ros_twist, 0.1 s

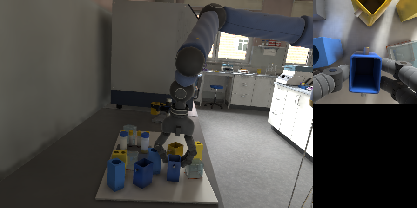R 799 60 85, -1 -14 -99, -99 12 0, 41, tips 0 -32 176, 15 31 178, -15 31 177. Base. Camera 922 786 463, -6 -97 -24, -100 4 7

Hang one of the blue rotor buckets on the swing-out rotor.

twist: {linear: {x: 0.000, y: 0.000, z: 0.000}, angular: {x: 0.00, y: 0.00, z: 0.00}}
gripper: {position: 0.026}
thumb: {thumb_x: 0.000, thumb_y: 0.000, thumb_z: 0.000}
index: {index_x: 0.000, index_y: 0.000, index_z: 0.000}
middle: {middle_x: 0.000, middle_y: 0.000, middle_z: 0.000}
cmd_vel: {linear: {x: 0.000, y: 0.000}, angular: {z: 0.00}}
